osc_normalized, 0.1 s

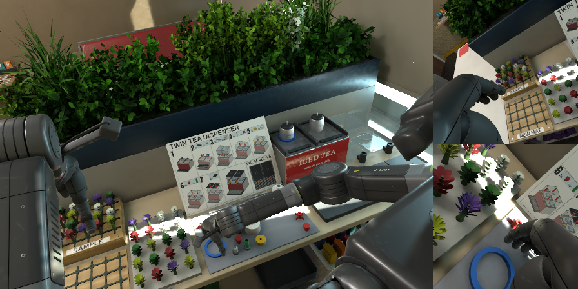R 503 185 842, 1 0 -100, 100 5 1, 87, tips 15 -4 124, 21 98 125, 4 97 125, -12 98 122, -28 98 106. L 378 464 1313, 0 0 -100, -100 0 0, 96, tips 15 12 123, 21 -106 124, 4 -106 125, -13 -107 122, -28 -104 102. Base. Camera -88 405 1670, 74 -36 -56, -51 -85 -13

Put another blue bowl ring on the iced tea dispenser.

[0.002, -0.001, -0.010, 0.000, 0.000, 0.000, -0.82, 0.000, 0.000, 0.000, 0.000, 0.000, 0.000, 0.000, 0.000, 0.000, 0.000, 0.000, 0.000, 0.000, 0.000, 0.000, 0.000, 0.000, 0.000, 0.000, 0.000, 0.000, -1.00, 0.000, 0.000, 0.000, 0.000, 0.000, 0.000, 0.000, 0.000, 0.000, 0.000, 0.000, 0.000, 0.000, 0.000, 0.000, 0.000, 0.000, 0.000]
